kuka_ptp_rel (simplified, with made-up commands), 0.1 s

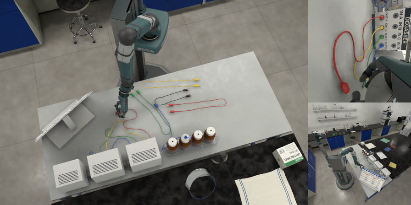R joints 98 46 126 -42 -60, -32 -510 34, -57 -34 -74, 59 -81 -8, 13, tips 18 27 107, 17 67 107, 6 43 74. Torso joints 661. Base. Camera 455 -1196 1943, -13 39 -91, 97 26 -3

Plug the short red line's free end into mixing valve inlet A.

; hold
